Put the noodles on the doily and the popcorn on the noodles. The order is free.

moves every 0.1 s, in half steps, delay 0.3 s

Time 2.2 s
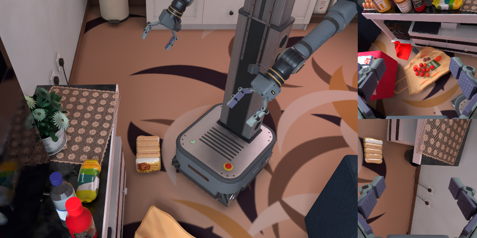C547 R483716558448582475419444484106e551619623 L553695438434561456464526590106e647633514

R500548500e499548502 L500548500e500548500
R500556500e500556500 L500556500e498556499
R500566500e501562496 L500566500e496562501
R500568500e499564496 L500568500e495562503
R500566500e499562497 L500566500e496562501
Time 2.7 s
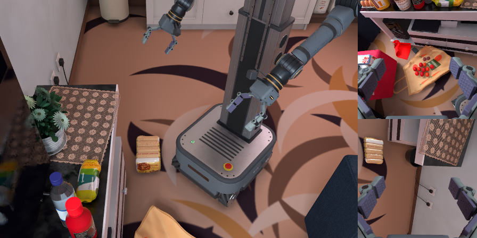C547 R483722558448582475419444484106e551625623 L553701438434561456464526590106e647638514

R500564500e501562498 L500564500e497560501
R500560500e500560500 L500560500e498560499
R500556500e499558502 L500558500e500558500
R500556500e499558502 L500556500e500558500
R500558500e500558500 L500558500e500558500
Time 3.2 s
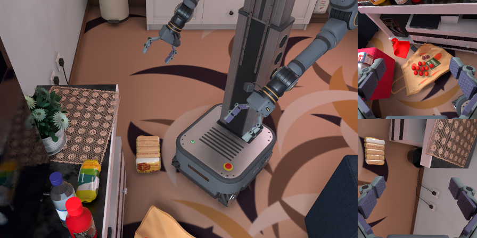C547 R483735558448582475419444484106e551637622 L553714438434560456464526590106e646649514

R500558500e500558500 L500558500e500558500
R500556500e499558502 L500556500e500558500
R500558500e499558502 L500558500e500558500
R502556501e499558502 L500556500e500558500
R500556500e499558502 L500556500e502558501
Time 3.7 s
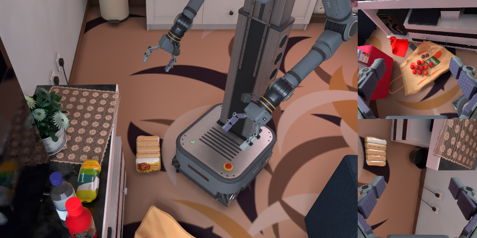C547 R483746558448582475419444484106e551648622 L553725438434561456464526590106e646661514

R500558500e500558500 L500558500e500560500
R500558500e500558500 L500558500e500558500
R500558500e500558500 L500558500e500558500
R500554500e499556502 L500554500e502558501
R500556500e499558502 L500556500e502558501
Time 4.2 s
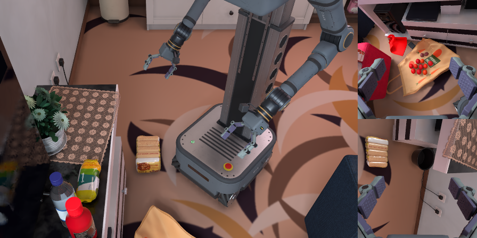C547 R483757558448582475419444484106e551659622 L553736438434561456464526590106e646672514

R500558500e499558502 L500558500e500558500
R500558500e500558500 L500558500e500558500
R500558500e500558500 L500558500e500558500
R500556500e499558502 L500556500e502558501
R500558500e500560500 L500558500e500560500
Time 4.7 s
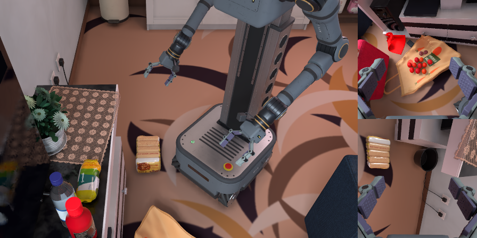C547 R483768558448582475419444484106e551670622 L553748438434561456464526590106e646683514

R500560500e500560500 L500560500e500560500
R500560500e500560500 L500560500e500560500
R500560500e500560500 L500560500e500560500
R500556500e499558502 L500558500e502558501
R500558500e499558502 L500558500e502558501
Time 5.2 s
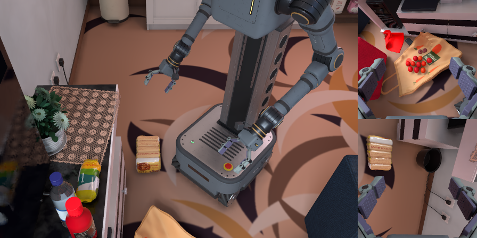C547 R483780558448582475419444484106e551681622 L553759438434561456464526590106e646694514

R500554500e499556502 L502554501e503558499
R502550501e499554504 L500548500e504556499
R500540500e499548508 L500540500e507550498
R502530501e498536506 L500530500e504538499
R500520500e499522504 L500520500e503524499
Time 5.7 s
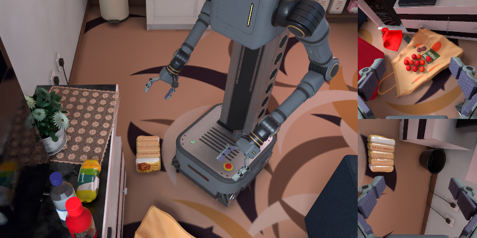C547 R483791558448582475419444484106e551693622 L553770438434561456464526590106e646706514

hold
hold
hold
hold
hold
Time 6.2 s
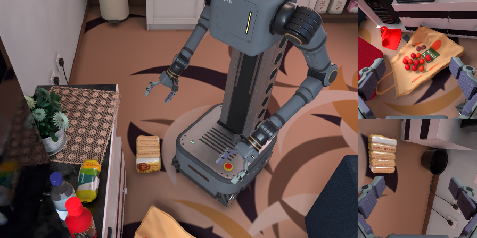C547 R483796558448582475419444484106e551699623 L553775438434561456464526590106e647713514

R500504500 L500504500
R500510500e500512500 L500510500e500512500
R500520500e499522502 L500520500e500522500
R500532500e499534502 L500530500e502534501
R500542500e499542502 L500540500e502544501
R500552500e500552500 L500552500e500552500
R500562500e501560498 L500562500e497558501
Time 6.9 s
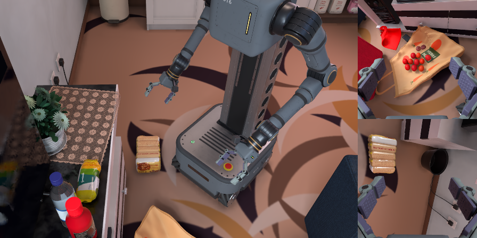C547 R483797558448582475419444484106e551701623 L553776438434561456464526590106e647714514

R500570500e500564494 L500572500e495562503
R500568500e499562496 L500568500e495562503
R502566501e499562497 L500564500e497560501
R500560500e500560500 L500560500e500560500
R500558500e499560502 L500560500e500560500
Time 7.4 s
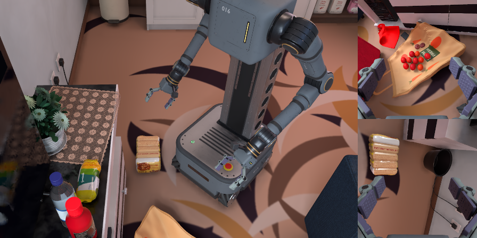C547 R483807558448582475419444484106e551711623 L553786438434561456464526590106e647724514

R500558500e499560502 L500560500e500560500
R500560500e500560500 L500560500e500560500
R500558500e500558500 L500558500e500558500
R500556500e500558500 L500556500e502556501
R500558500e500558500 L500558500e500558500
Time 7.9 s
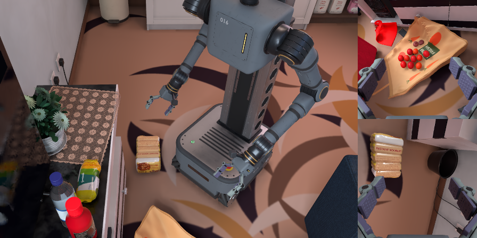C547 R483819558448582475419444484106e551722622 L553799438434561456464526590106e646735514

R500558500e499558502 L500556500e502558501
R500560500e500560500 L500560500e500560500
R500558500e499560502 L500558500e500560500
R500560500e500560500 L500562500e500560500
R500558500e500560500 L500558500e500560500
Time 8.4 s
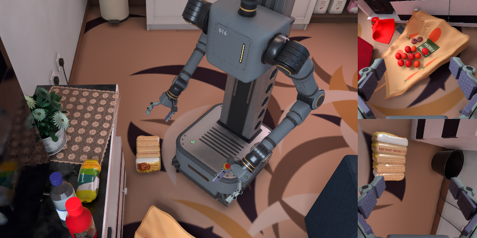C547 R483831558448582475419444484106e551734622 L553810438434561456464526590106e646747514

R500556500e499558502 L500556500e502558501
R500558500e500558500 L500558500e502558501
R500556500e499558502 L502556501e502558501
R500558500e500558500 L500558500e500558500
R500558500e500558500 L500558500e500558500
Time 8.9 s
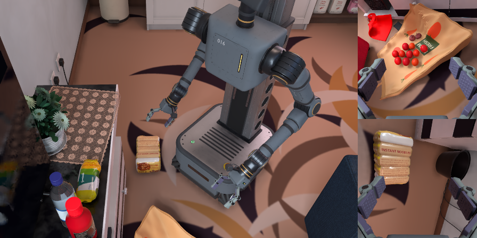C547 R483842558448582475419444484106e551745622 L553821437434560456464526590106e646758514

R500558500e500558500 L500558500e499558502
R500558500e500558500 L500558500e500558500
R500556500e499558502 L500556500e502558501
R500558500e500560500 L500558500e500560500
R500558500e499560502 L500558500e500560500
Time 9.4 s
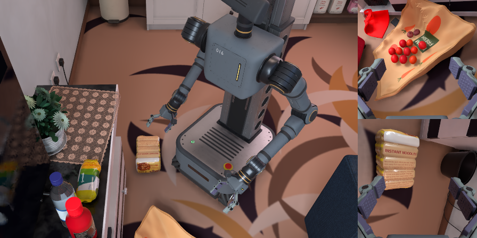C547 R483853558448582475419444484106e551756622 L553833438434561456464526590106e646769514

R500558500e499560502 L500558500e500560500
R500560500e500560500 L500560500e500560500
R500558500e500558500 L500558500e500558500
R500554500e499556502 L500554500e502556501
R500544500e500552506 L500544500e506554500
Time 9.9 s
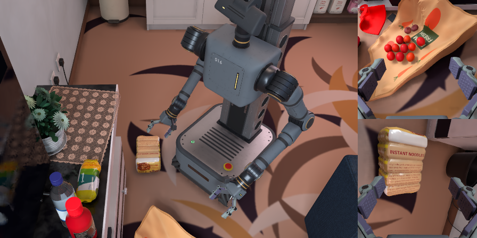C547 R483865558448582475419444484106e551768622 L553844438434561456464526590106e646780514

R500534500e499542508 L500534500e507544498
R502524501e498528506 L500524500e504530499
hold
hold
hold
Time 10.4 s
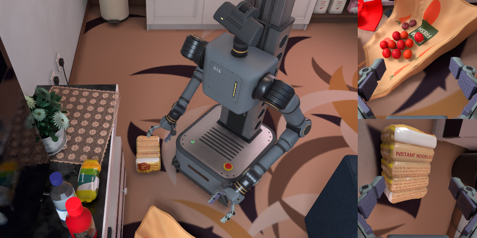C547 R483874558448582475419444484106e551778623 L553854438434561456464526590106e647791514

hold
R500502500
R501510503500508500500
R501520504500518500500
R499538508500524500500
R498554508500524500500
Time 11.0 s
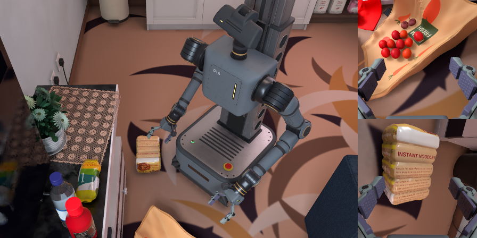C547 R483876558448582475419444484106e551780623 L553855437434561456464526590106e647793514

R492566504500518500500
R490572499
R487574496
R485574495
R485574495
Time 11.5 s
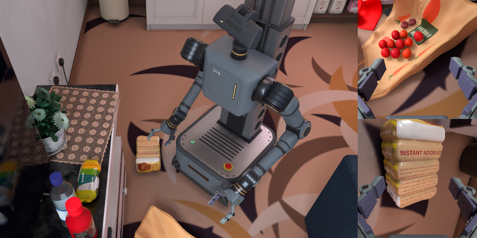C547 R483883559446582481418444494106e553784617 L553855437434561456464526590106e647793514

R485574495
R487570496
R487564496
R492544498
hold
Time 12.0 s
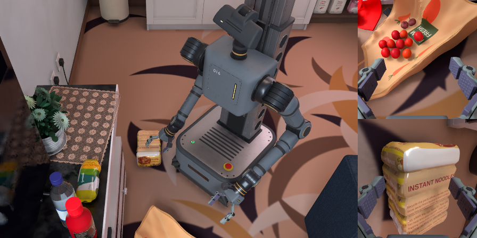C547 R480898558445582482418444495106e549793609 L553855437434561456464526590106e647793514

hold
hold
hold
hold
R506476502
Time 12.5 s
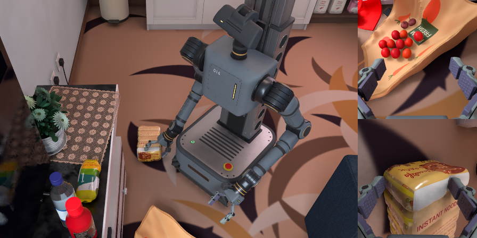C547 R478906558445582482418443495106e545797604 L553855437434561456464526590106e647793514

R510450509
R515428532504504499500
R516424560510508501500
R512448592516512501500
R504482609520514502500
R496522596516512501500
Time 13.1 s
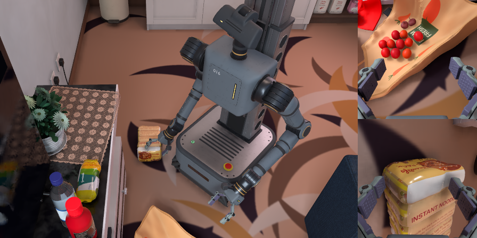C547 R479901559445582483417444495106e547794608 L553855437434561456464526590106e647793514

R489550566513508500500
R485562533
R486562512
R492544506
R496526501
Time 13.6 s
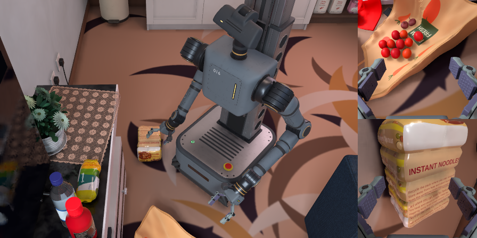C547 R480898576444583495417444496106e547788616 L553855437434561456464526590106e647793514

hold
hold
hold
hold
R501502503501500498460
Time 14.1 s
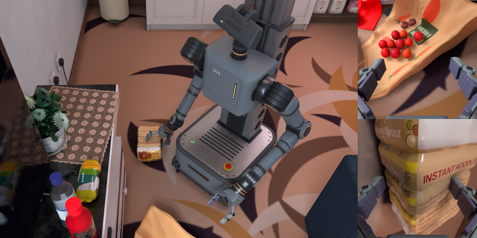C547 R478906577444583497418444495106e544793611 L553855437434561456464526590106e647793514

R501502503501500498460
R501502503501500498460
hold
R500502500501502498460
R500502500501502498490
R500504500501500498490
R499504502499500497490
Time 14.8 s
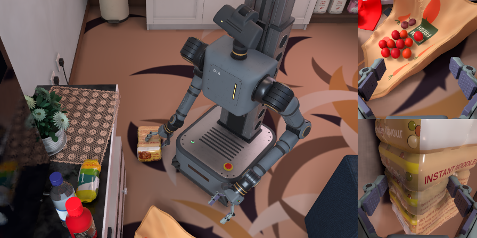C547 R478906577443582497418443495095e544793611 L553855437434561456464526590106e647793514

R499504502499500497490
R499504502499500497490
R499506502501500498490
R499506502501500498490
R499504502501500498490
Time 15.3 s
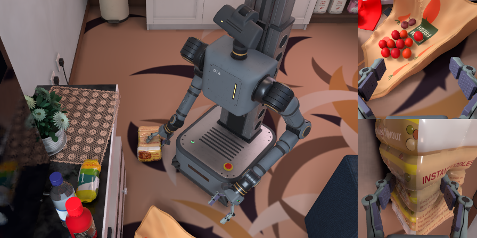C547 R478906577443582497418443496071e544793611 L553855437434561456464526590106e647793514

R499504502501500498490
R499506502501500498490
R499506502501500498490
R499506502501500498490
R499506502501500498490
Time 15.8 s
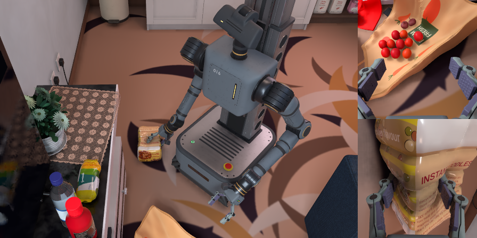C547 R478906577443582497418443496067e544793611 L553855437434561456464526590106e647793514

R499504502501500496490
R499506502499500496490
R497504501499500497490
R497506501499500497490
R497506501501500498490
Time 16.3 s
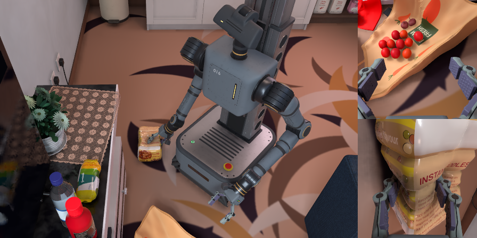C547 R478906577443582497418443495056e544793611 L553855437434561456464526590106e647793514

R499506502501500498490
R499504502501500498490
R499504502501500498490
R497504501501500498490
hold
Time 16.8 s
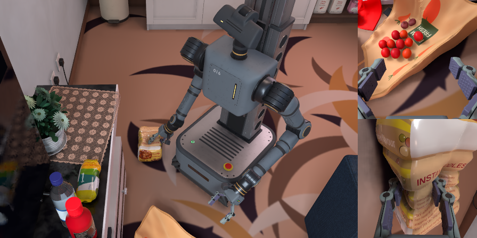C547 R478906577444582497418443496042e544793611 L553855437434561456464526590106e647793514

R497492501
R497468501
R497440501
R498416499500500500508
R500406500
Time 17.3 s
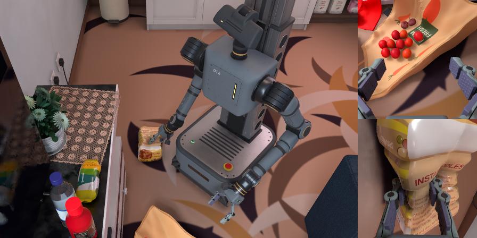C547 R478906577444583497417444496033e544793612 L553855437434561456464526590106e647793514

R499406497
R503422499
R501448498
hold
hold
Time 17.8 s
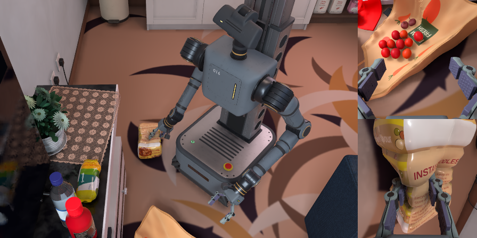C547 R478892577445583497417445495033e546785620 L553855437434561456464526590106e647793514

hold
hold
hold
hold
hold
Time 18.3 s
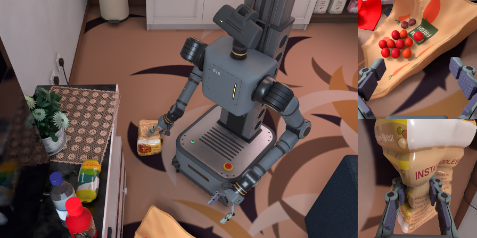C547 R478886577445583497417444495033e546782624 L553855437434561456464526590106e647793514

R500494500 L500496500
R500488500 L500492500
R500480500e502484501 L500484500e502484501
R500470500e503474499 L502476501e499474502
R501462498e503464497 L502464501e499462502
R501454498e503456497 L500456500e499456502
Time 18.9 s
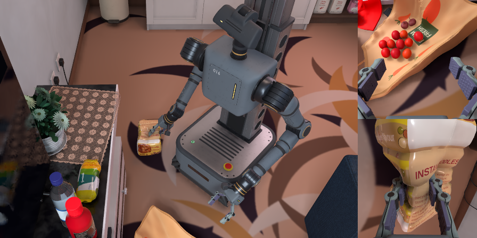C547 R478886577445583497417444495033e546782624 L553855437434561456464526590106e647793514

R501444498e502448501 L500448500e500450500
R500436500e501442503 L500440500e503444499
R500428500e502436507 L500432500e505440497
R500428500e502436507 L500432500e505440497
R500434500e503438503 L500436500e503442499
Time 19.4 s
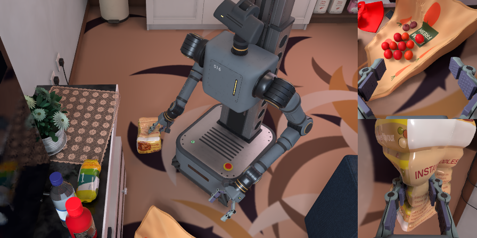C547 R478880577445583497417445495033e546775624 L553848438434561456464526590106e647786514

R502438501e502440501 L500442500e500442500
R502438501e502440501 L500440500e500440500
R502436501e502440501 L500440500e500440500
R500438500e503440499 L500440500e500442500
R500438500e502440501 L502442501e500442500
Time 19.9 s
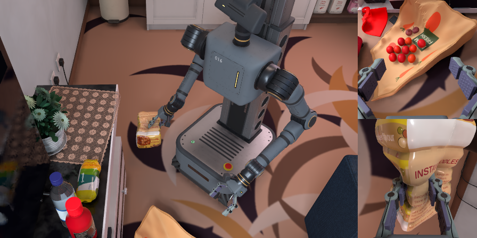C547 R478867577445583497417445495033e546763625 L553836438434561456464526590106e648775514

R500440500e503442499 L502444501e500442500
R500436500e502440501 L502442501e500442500
R500438500e503440499 L500442500e500442500
R500434500e502438501 L500438500e500440500
R502436501e503440499 L500440500e500440500
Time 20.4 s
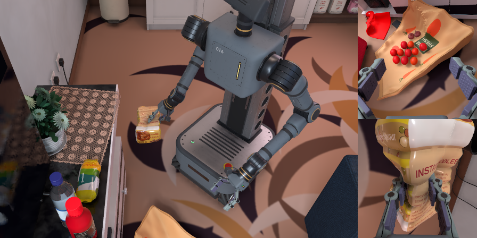C547 R478856577445583497417445495033e546752625 L553825438434561456464526590106e648764514

R503436499e504440499 L500440500e500440500
R502438501e503442499 L500442500e500442500
R500440500e503442499 L500444500e500442500
R500436500e502440501 L500440500e500442500
R500436500e502440501 L500440500e500442500
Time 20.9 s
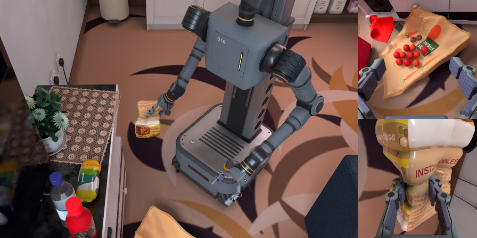C547 R478845577445583497417445495032e546741625 L553814438434561456464526590106e648753514

R501436498e502440501 L500440500e500442500
R500438500e503442499 L500442500e500442500
R500440500e503442499 L500444500e500442500
R500438500e503440499 L500440500e500442500
R502438501e503440499 L502442501e500440500
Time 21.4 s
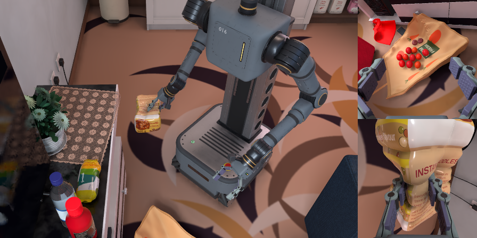C547 R478834577445583497417445495032e546730625 L553803438434561456464526590106e648742514

R503436499e504438499 L502438501e500440500
R503434499e504438501 L503440499e501440498
R501438498e503440499 L501442498e500442500
R500438500e502440501 L501442498e500442500
R500438500e503442499 L500442500e498442499
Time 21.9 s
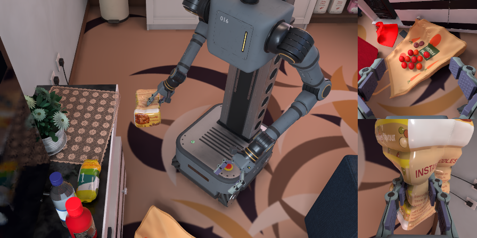C547 R478823577445583497417445495032e546719625 L553792438434561456464526590106e648730514

R500436500e502440501 L500438500e500440500
R502434501e502438501 L500438500e500440500
R502434501e502438501 L500438500e500440500
R502436501e503440499 L500442500e500440500
R500438500e503440499 L500442500e500440500
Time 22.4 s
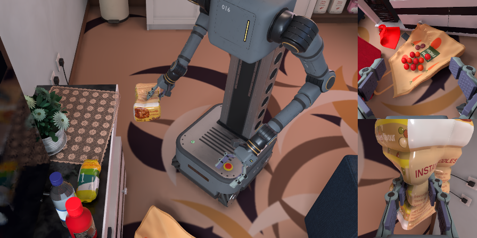C547 R478812577445583497417445495032e546708625 L553780438434561456464526590106e648719514

R501436498e503440499 L502440501e500440500
R501436498e503440499 L502438501e500440500
R501438498e503442499 L502442501e500440500
R502446501e504444495 L500450500e496444501
R502454501e504452493 L500458500e493450502
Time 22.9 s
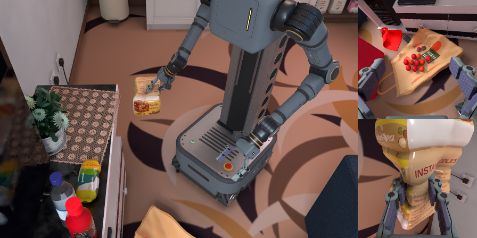C547 R478800577445583497417445495032e546696625 L553769438434561456464526590106e648708514

R502464501e504462495 L500466500e493462502
R501472498e501476496 L501476498e497474501
hold
hold
hold
